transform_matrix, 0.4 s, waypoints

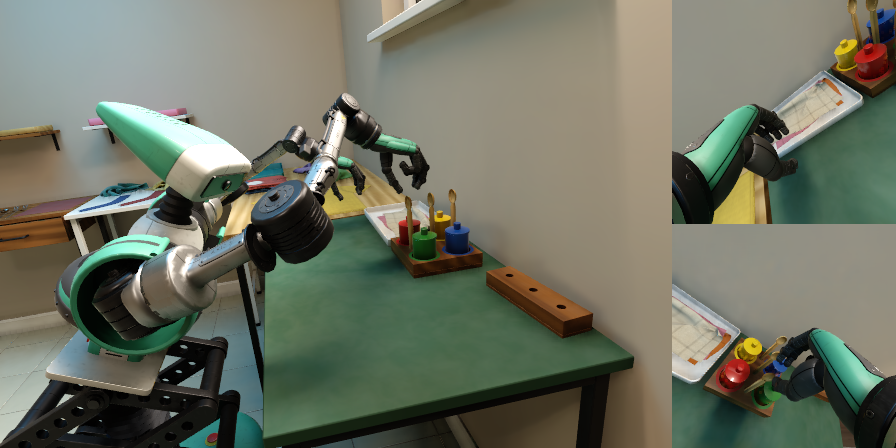R 673 8 971, 17 1 -99, 99 0 17, 24, tips 15 28 124, 23 66 126, 6 66 126, -10 40 66, -22 39 60. L 587 284 902, 18 -1 -98, -98 5 -18, 41, tips 14 -19 124, 21 -75 125, 4 -75 126, -13 -75 122, -28 -77 109. Base. Camera 397 -838 1189, 12 94 -31, 98 -16 -11
right matrix: -0.006 0.985 0.171 0.673 1.000 0.005 0.007 0.008 0.006 0.171 -0.985 0.971; gripper: 0.024; thumb: 0.015 0.028 0.124; index: 0.023 0.066 0.126; middle: 0.006 0.066 0.126; ring: -0.010 0.040 0.066; little: -0.022 0.039 0.060
left matrix: -0.050 -0.982 0.182 0.587 -0.999 0.050 -0.005 0.284 -0.004 -0.182 -0.983 0.902; gripper: 0.041; thumb: 0.014 -0.019 0.124; index: 0.021 -0.075 0.125; middle: 0.004 -0.075 0.126; ring: -0.013 -0.075 0.122; little: -0.028 -0.077 0.109
base: 0.000 0.000 0.000

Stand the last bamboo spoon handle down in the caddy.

right matrix: -0.006 0.987 0.161 0.661 1.000 0.006 0.002 -0.010 0.001 0.161 -0.987 0.977; gripper: 0.028; thumb: 0.015 0.026 0.125; index: 0.023 0.068 0.126; middle: 0.006 0.068 0.126; ring: -0.010 0.040 0.065; little: -0.021 0.040 0.059
left matrix: -0.050 -0.983 0.179 0.584 -0.999 0.050 -0.005 0.285 -0.004 -0.179 -0.984 0.910; gripper: 0.046; thumb: 0.015 -0.016 0.124; index: 0.021 -0.078 0.125; middle: 0.004 -0.078 0.126; ring: -0.013 -0.078 0.122; little: -0.028 -0.080 0.109
